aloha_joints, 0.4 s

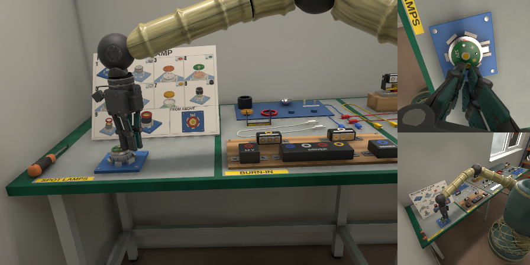R joints 116 -2 61 71 126 74 37, 801 217 66, 0 0 -100, 40 -92 0, 7. Torso joints 397. Base. Camera 62 479 367, 79 -51 -35, -56 -82 -7
[2.024, -0.027, 1.072, 1.233, 2.193, 1.298, 0.642, 0.07, 0.397, 0.000, 0.000, 0.000]

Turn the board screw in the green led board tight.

[2.017, -0.020, 1.086, 1.233, 2.178, 1.305, 0.527, 0.14, 0.397, 0.000, 0.000, 0.000]
